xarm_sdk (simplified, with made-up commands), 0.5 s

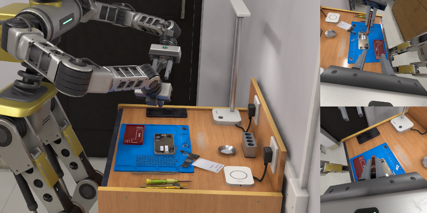R 424 9 153, 1 74 -67, 100 -1 0, 11. L 387 179 188, 0 -80 -60, -100 1 0, 40. Base. Camera 797 -1607 825, -20 90 -38, 97 23 3
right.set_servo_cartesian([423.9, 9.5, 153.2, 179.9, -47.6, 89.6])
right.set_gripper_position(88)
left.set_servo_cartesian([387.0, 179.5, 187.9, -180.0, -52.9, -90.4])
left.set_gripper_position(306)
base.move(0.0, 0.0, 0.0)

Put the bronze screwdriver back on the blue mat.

right.set_servo_cartesian([400.9, -6.4, 166.5, 179.3, -64.9, 90.3])
right.set_gripper_position(0)
left.set_servo_cartesian([399.8, 79.9, 190.5, -179.9, -52.9, -90.4])
